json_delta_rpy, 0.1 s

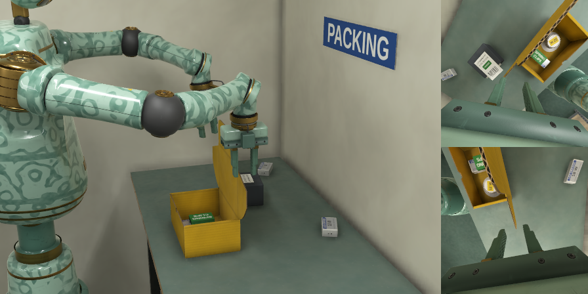R 542 -175 260, 1 4 -100, 100 1 1, 36. L 515 143 273, 11 -4 -99, -89 -45 -8, 36. Base. Camera 188 -1496 782, 21 93 -32, 97 -22 -2

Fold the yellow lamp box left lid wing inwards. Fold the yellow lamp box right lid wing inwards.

{"left": {"position": {"x": 6.9, "y": 9.6, "z": -4.7}, "rotation": {"roll": -0.1, "pitch": 1.2, "yaw": -6.7}}}
